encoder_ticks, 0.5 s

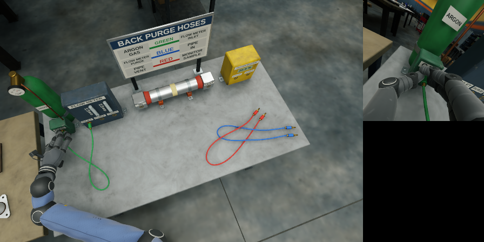R joints 17 6 -49 89 65 -38 64, 867 -57 73, 89 -29 -36, -11 -89 43, 0, tips 0 -9 174, 15 -1 174, -15 17 178. Torso joints 879. Base. Camera 326 -429 992, 35 -17 -92, -45 -89 -1
2239,2118,1494,3063,2783,1612,2779,0,0,-9,174,15,-1,174,-15,17,178,879,0,0,2048

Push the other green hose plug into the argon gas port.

2230,2120,1485,3084,2810,1614,2760,16,0,-19,176,15,17,177,-15,25,178,879,0,0,2048
